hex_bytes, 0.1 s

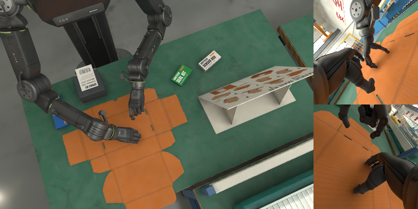R -124 1113 213, 1 100 -1, 100 -1 1, 75, tips 13 -4 104, 17 79 105, 3 87 105, -10 81 102, -24 82 89. L -86 1055 297, 9 88 -47, 18 45 87, 38, tips 13 -5 96, 13 -74 96, 5 -36 62, -8 -34 55, -18 -33 50. Base. Camera 1927, 0 95 30, 100 0 0

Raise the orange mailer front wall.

80080080080080080040D80180C8008008008008007E47F48008008008008008007D37FB8647CF8067E0815800800800800800800800800800800800800800800800800800800
